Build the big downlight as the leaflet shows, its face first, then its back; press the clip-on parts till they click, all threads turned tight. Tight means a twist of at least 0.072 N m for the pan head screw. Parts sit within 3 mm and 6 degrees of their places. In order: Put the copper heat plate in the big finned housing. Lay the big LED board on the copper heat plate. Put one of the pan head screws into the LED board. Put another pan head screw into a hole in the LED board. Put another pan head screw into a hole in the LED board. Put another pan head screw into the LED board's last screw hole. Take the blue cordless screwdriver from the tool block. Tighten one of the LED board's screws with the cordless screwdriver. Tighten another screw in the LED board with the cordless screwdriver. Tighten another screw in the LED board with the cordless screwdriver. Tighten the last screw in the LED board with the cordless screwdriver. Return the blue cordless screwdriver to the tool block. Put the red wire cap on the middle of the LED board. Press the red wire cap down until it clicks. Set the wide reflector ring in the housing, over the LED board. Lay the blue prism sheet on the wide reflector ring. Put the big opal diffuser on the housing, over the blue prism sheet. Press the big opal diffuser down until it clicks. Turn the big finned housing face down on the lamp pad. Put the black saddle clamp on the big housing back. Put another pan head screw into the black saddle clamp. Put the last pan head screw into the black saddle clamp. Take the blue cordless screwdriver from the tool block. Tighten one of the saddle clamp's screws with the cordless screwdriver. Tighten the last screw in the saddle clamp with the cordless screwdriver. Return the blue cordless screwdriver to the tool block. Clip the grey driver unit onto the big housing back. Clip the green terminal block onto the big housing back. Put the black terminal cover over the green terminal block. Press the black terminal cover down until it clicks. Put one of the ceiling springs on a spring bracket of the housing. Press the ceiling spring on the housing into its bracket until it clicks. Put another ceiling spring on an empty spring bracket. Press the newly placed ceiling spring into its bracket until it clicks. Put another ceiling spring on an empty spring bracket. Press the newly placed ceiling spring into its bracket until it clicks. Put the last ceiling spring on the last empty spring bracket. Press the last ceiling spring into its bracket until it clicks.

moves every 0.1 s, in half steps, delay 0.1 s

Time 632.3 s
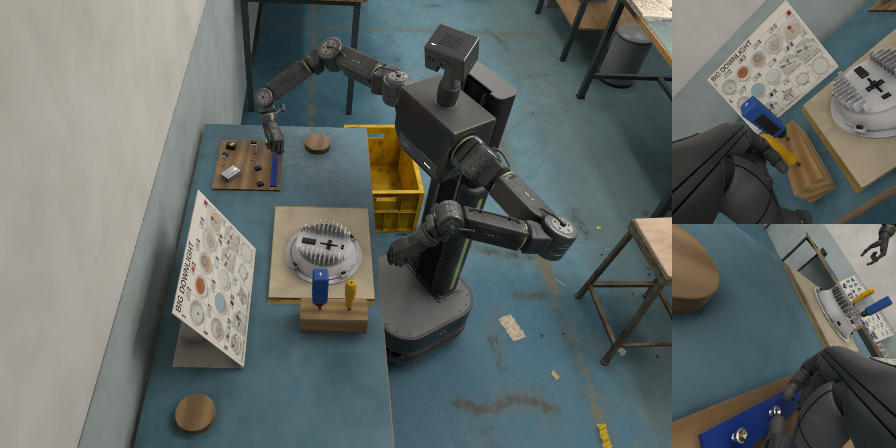C546 R458846665489598485553493415008t514524591i515554592m505536562r492534555l482533550e509768711 L556792496500600500599500511025t513487605i513435605m505464563r492466555l482467550e652764497

hold
R500504500
R500504500
hold
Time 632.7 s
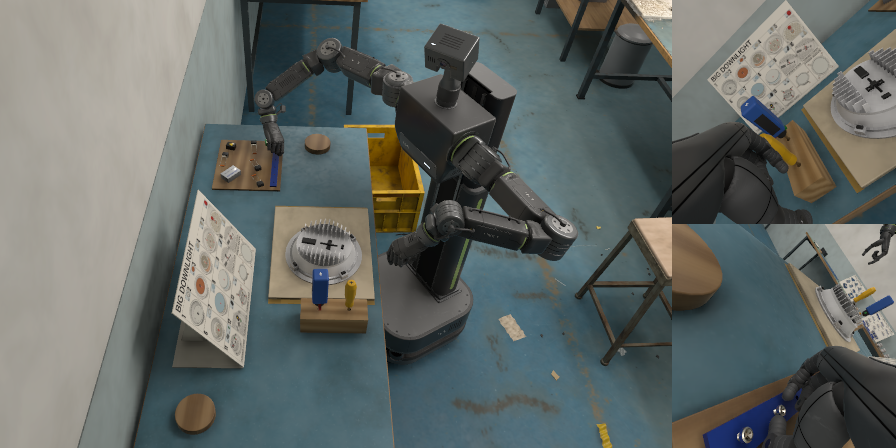C546 R458847665489598485553493415008t514524591i515554592m505536562r492534555l482533550e508769711 L556792496500600500599500511025t513487605i513435605m505464563r492466555l482467550e652764497

R503504500
hold
R503504500
R501498501
Rt501500500
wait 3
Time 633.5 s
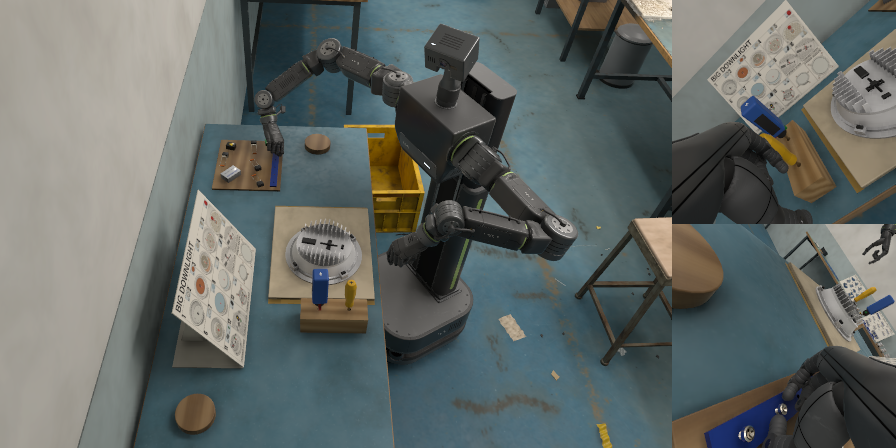C546 R458847665489598485553493415008t515524590i515554592m505536562r492534555l482533550e508769711 L556792496500600500599500511025t513487605i513435605m505464563r492466555l482467550e652764497

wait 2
R503500503t500502500i500497500
Rt500505500i501495500
Rt500504500i501495500
R501498501i501495500
Rt500501500i500495500
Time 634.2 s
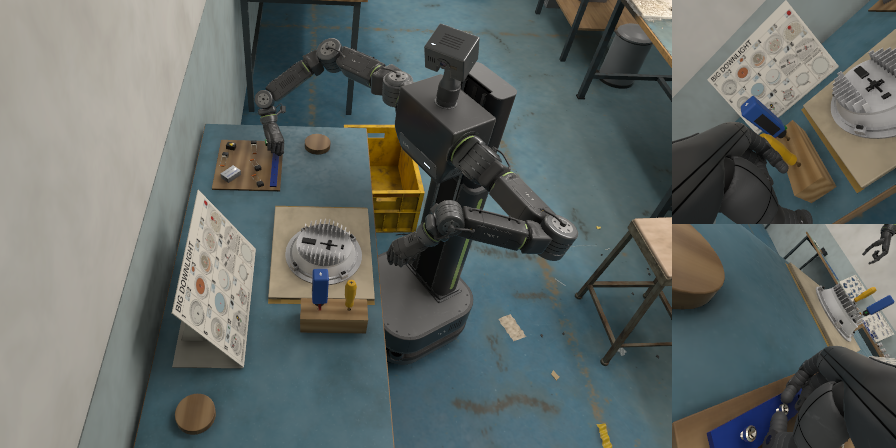C546 R458847666489598485553493415002t515528590i516550592m505536562r492534555l482533550e508769711 L556792496500600500599500511025t513487605i513435605m505464563r492466555l482467550e652764497

Rt500501500i500495500
Rt500498500i500499500
Rt500500499i500499499m500500499r500500499l500500499
Rm500500498r500500498
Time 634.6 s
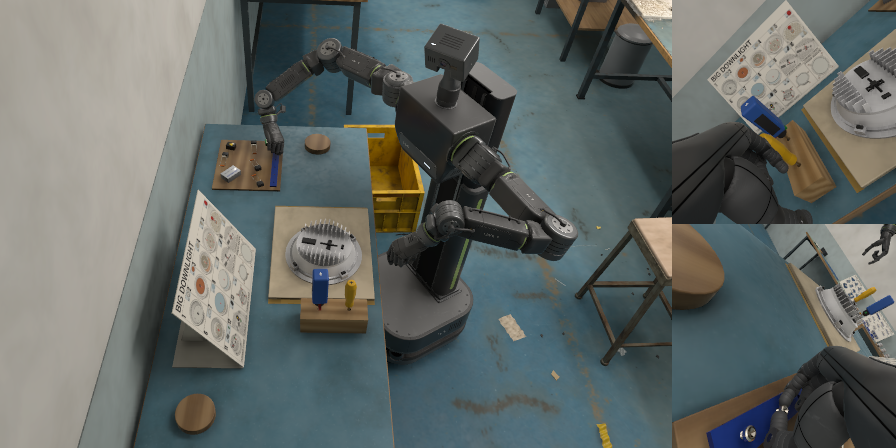C546 R458847666489598485553493415002t515527591i515547592m505536562r492534555l482533550e508769711 L556792496500600500599500511025t513487605i513435605m505464563r492466555l482467550e652764497

R501498501t500503499i500497499l500500498
R501494501m500500498l500501498
R501490501t500502500r500501499
R501486499
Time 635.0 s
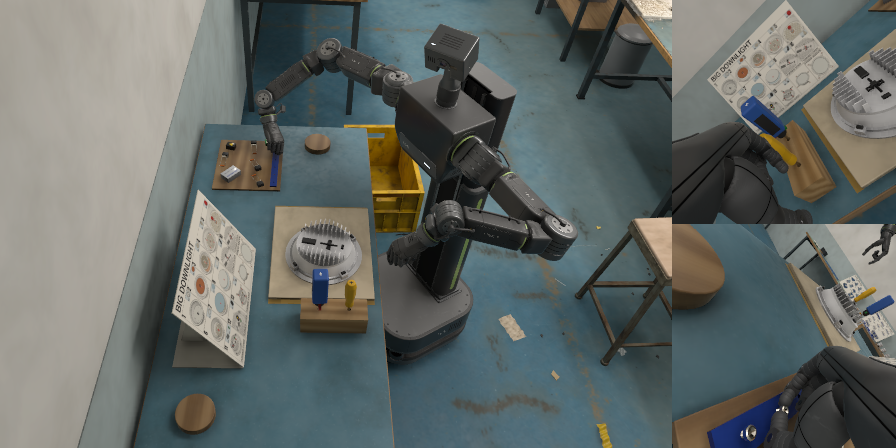C546 R458847666489598485553493415000t515528590i516546592m505536560r492534553l482533548e508768711 L556792496500600500599500511025t513487605i513435605m505464563r492466555l482467550e652764497

R501484499
R503484500
R501488501
hold
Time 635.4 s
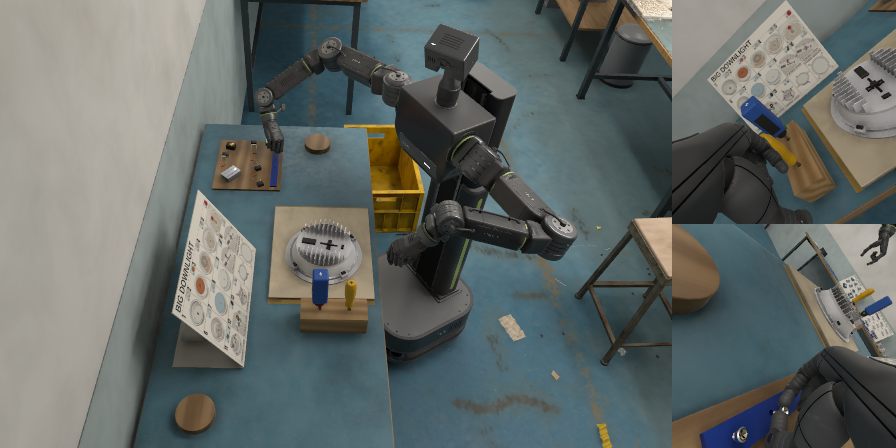C546 R458845666489598485552493415000t515528591i516546592m505536559r492534553l482534548e509768712 L556792496500600500599500511025t513487605i513435605m505464563r492466555l482467550e652764497

hold
R503498500
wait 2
R503500500
R503502500
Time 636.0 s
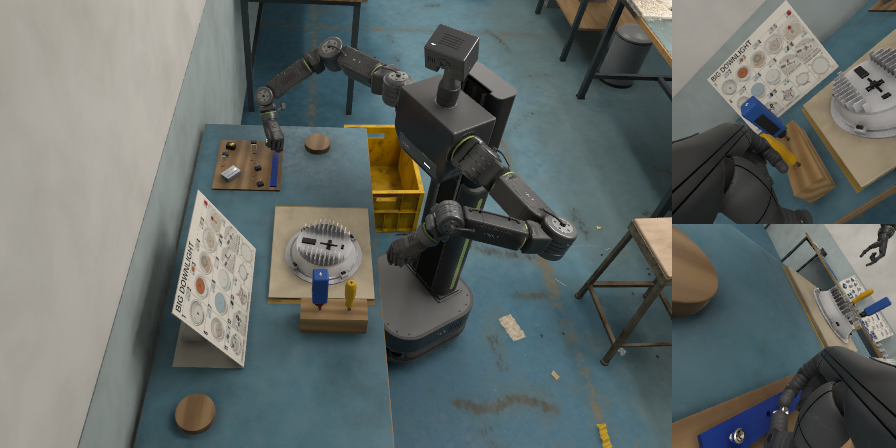C546 R458844666489598485553493415000t515528591i516546592m505536559r492534553l482534548e509768712 L556792496500600500599500511025t513487605i513435605m505464563r492466555l482467550e652764497

R503506500
R503506500
hold
R501502499
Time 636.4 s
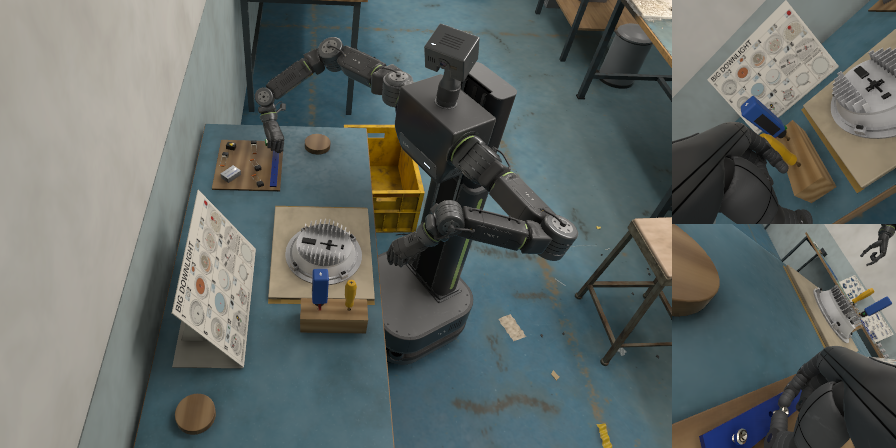C546 R458845666489598485553493415000t515528591i516546592m505536559r492534553l482534548e509768712 L556792496500600500599500511025t513487605i513435605m505464563r492466555l482467550e652764497

R501502499
hold
R503502500
R501502501
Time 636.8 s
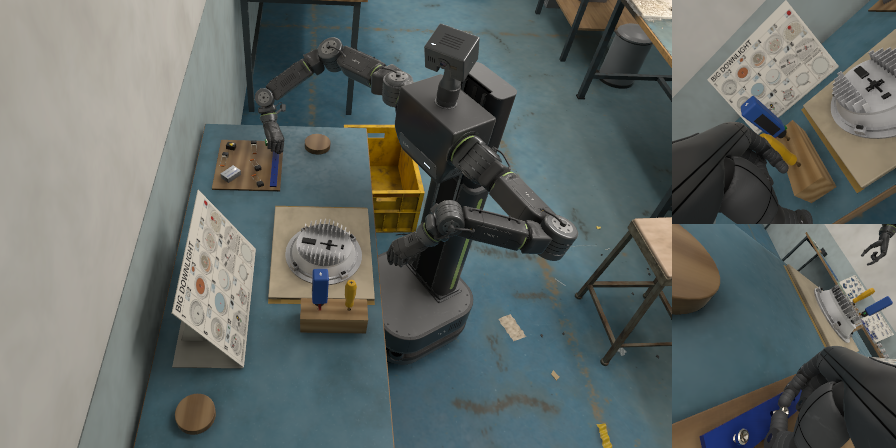C546 R458846665489598485553493415000t515528591i516546592m505536559r492534553l482534548e509768711 L556792496500600500599500511025t513487605i513435605m505464563r492466555l482467550e652764497

R501504501
R501504501
hold
hold
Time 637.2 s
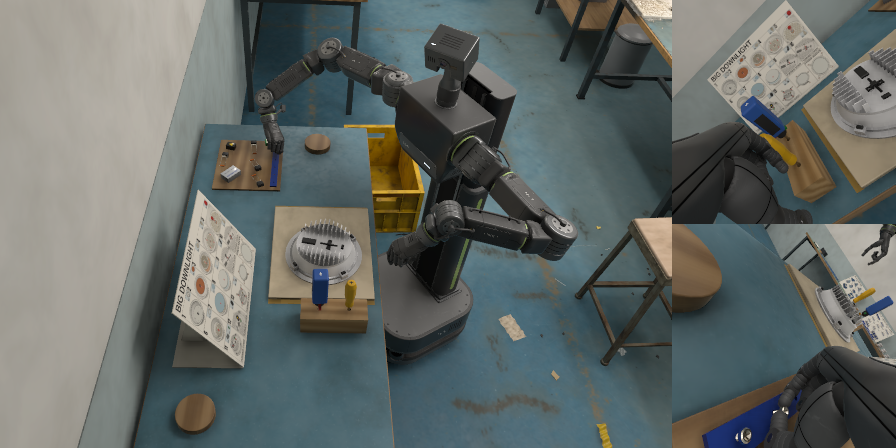C546 R458846666489598485553493415000t515528591i516546592m505536559r492534553l482534548e509768711 L556792496500600500599500511025t513487605i513435605m505464563r492466555l482467550e652764497

hold
R503502500
R503504500i500499499
Rt500501500i500499500
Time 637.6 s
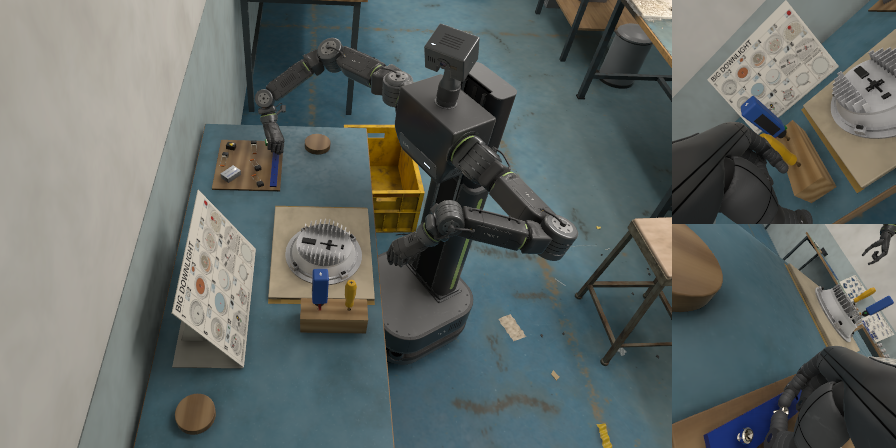C546 R458847666489598485553493415000t515528591i516546592m505536559r492534553l482534548e509769711 L556792496500600500599500511025t513487605i513435605m505464563r492466555l482467550e652764497

Rt500499500i500501500
Rt500498500
Rt500498500i500502500
Rt500497500i499503500
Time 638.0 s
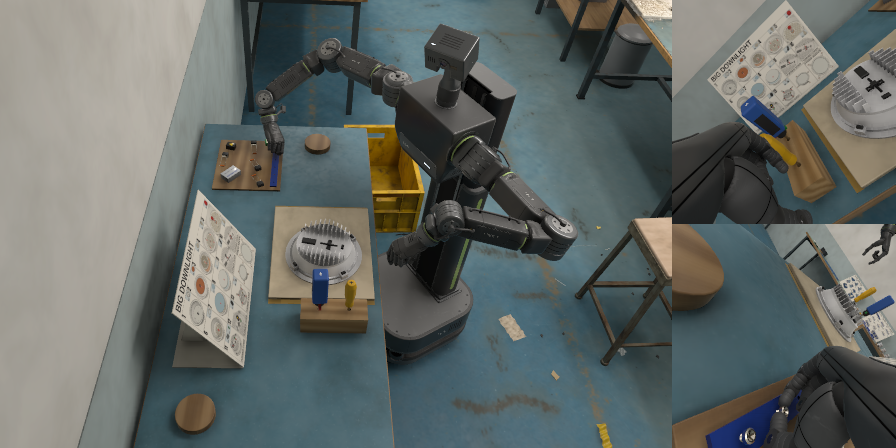C546 R458847666489598485553493415002t514527591i516547592m505536559r492534553l482534548e509769711 L556792496500600500599500511025t513487605i513435605m505464563r492466555l482467550e652764497

Rt500495500i499507500
Rt500497500m500500502r500500501l500500501
Rr500500502l500499502
Rt500501500
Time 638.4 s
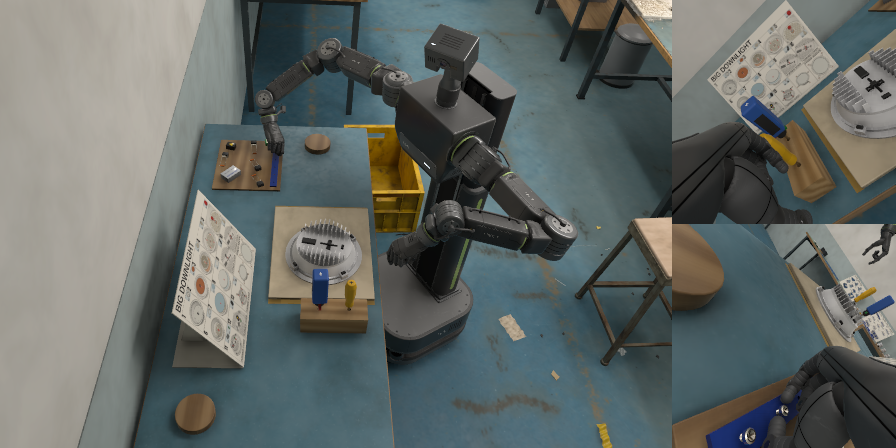C546 R458847666489598485553493415009t514523591i515553592m505536560r492534553l482534548e509769711 L556792496500600500599500511025t513487605i513435605m505464563r492466555l482467550e652764497

Rt500502500m500500501
Rm500500501r500499501
Rt500501500l501500501
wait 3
R500500500
R499500499
hold
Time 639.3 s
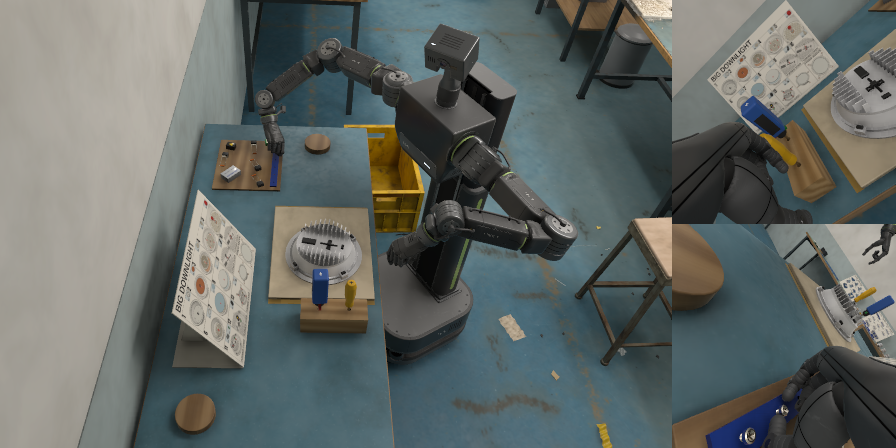C546 R458847666489598485553493415008t514525591i515554592m505536562r492533555l482533550e508769711 L556792496500600500599500511025t513487605i513435605m505464563r492466555l482467550e652764497

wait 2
R500500500
R499500501t500502500i500497500
Rt500504500i501494500
hold
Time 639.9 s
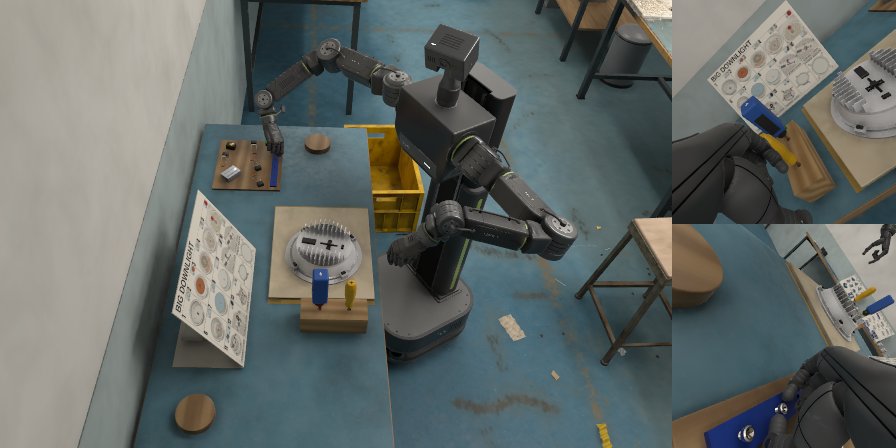C546 R458847665489598485552493415006t515526590i515553592m505536562r492533555l482533550e508769710 L556792496500600500599500511025t513487605i513435605m505464563r492466555l482467550e652764497

Ri501494500
Rt500502500i500495500
Rt500502500i500495500
Rt500499499i500499499r500500499l500500499
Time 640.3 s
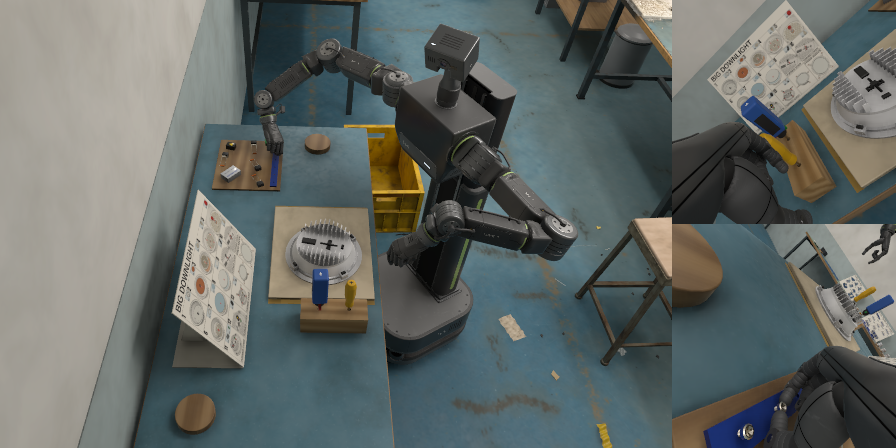C546 R458847665489598485553493415001t514528591i515547592m505536562r492533555l482533550e508769710 L556792496500600500599500511025t513487605i513435605m505464563r492466555l482467550e652764497

R501500501m500500498r500501498l500500498
Rt500500499
Rt500503499i500497499m500500498r500501498
R503494500l500501499
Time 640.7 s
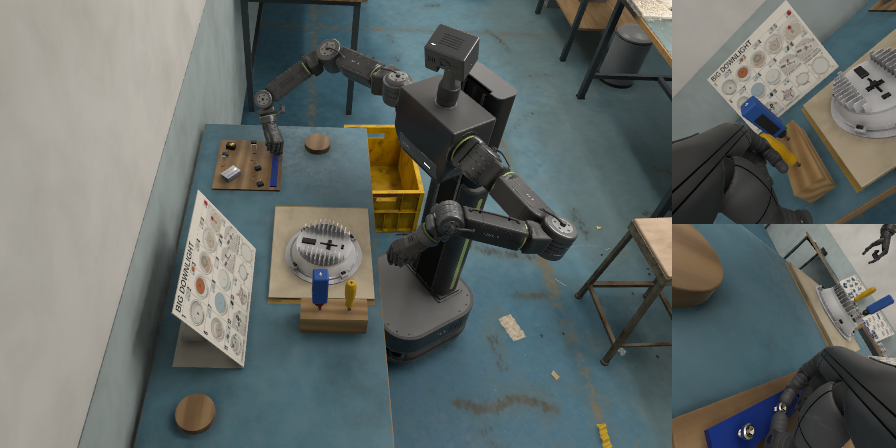C546 R458847665489598485553493415002t514527590i516547591m505536560r492534554l482533549e508769711 L556792496500600500599500511025t513487605i513435605m505464563r492466555l482467550e652764497

R503490500m500500499
R501486501
R501484501
R501482501
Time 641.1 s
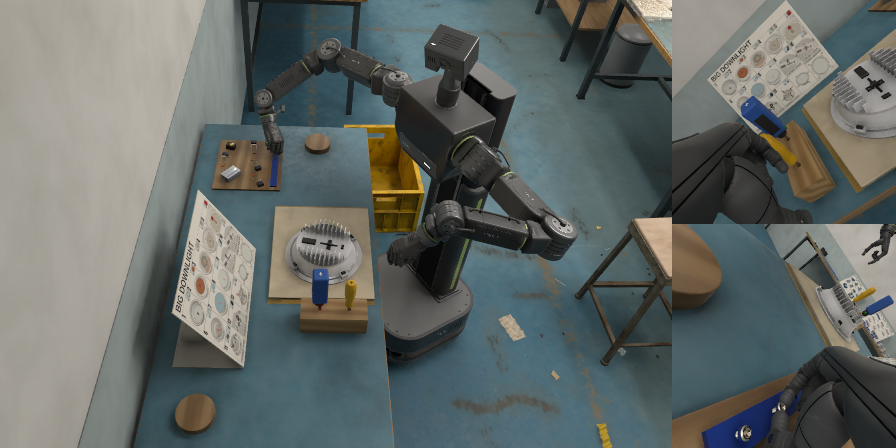C546 R458846665489598485553493415000t514528590i516546592m505536559r492535553l482534548e509768711 L556792496500600500599500511025t513487605i513435605m505464563r492466555l482467550e652765497

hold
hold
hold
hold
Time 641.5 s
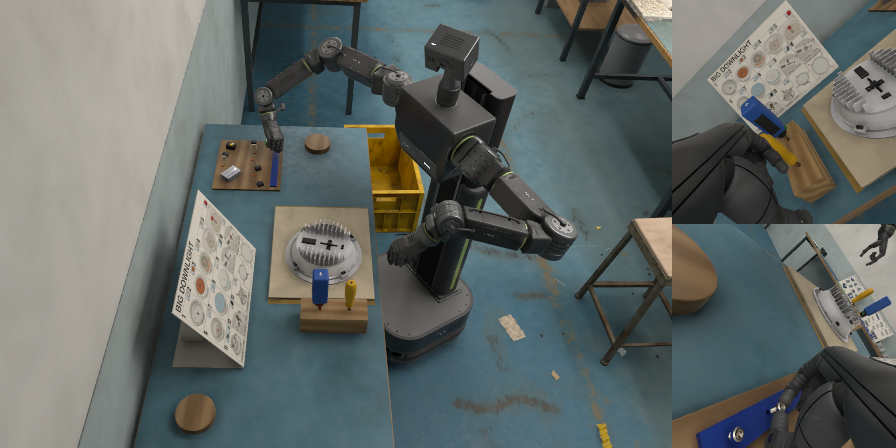C546 R458844666489598485553493415000t514528590i516546592m505536559r492535553l482534548e509768712 L556792496500600500599500511025t513487605i513435605m505464563r492466555l482467550e652764497

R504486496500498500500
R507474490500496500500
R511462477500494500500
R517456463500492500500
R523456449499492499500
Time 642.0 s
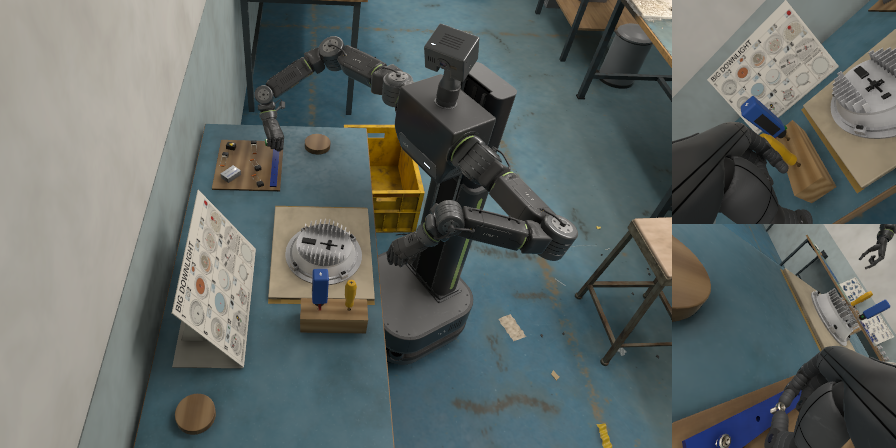C546 R459840663489598485555493416000t514528590i516546592m505536559r492535553l482534548e510767713 L556792496500600500599500511025t513487605i513435605m505464563r492466555l482467550e652764497

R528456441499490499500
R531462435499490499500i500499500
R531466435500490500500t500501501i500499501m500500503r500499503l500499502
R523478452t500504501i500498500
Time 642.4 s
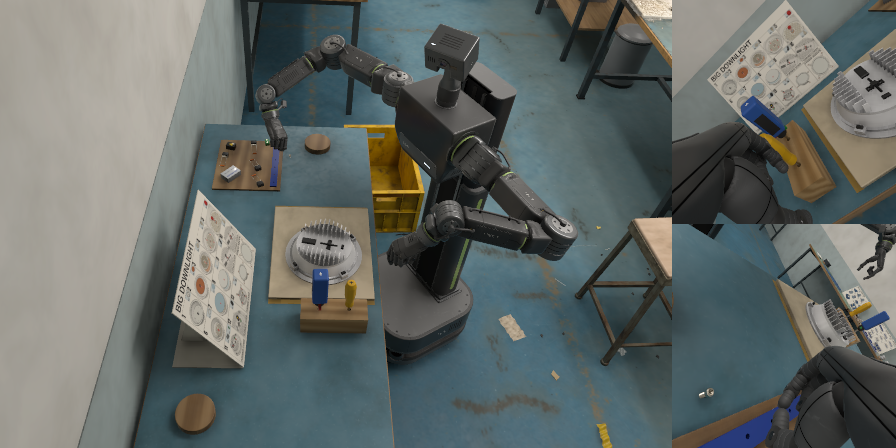C546 R463833653490598484559493420000t514530589i516544591m506536559r492535553l482534548e510766713 L556792496500600500599500511025t513487605i513435605m505464563r492466555l482467550e652764497

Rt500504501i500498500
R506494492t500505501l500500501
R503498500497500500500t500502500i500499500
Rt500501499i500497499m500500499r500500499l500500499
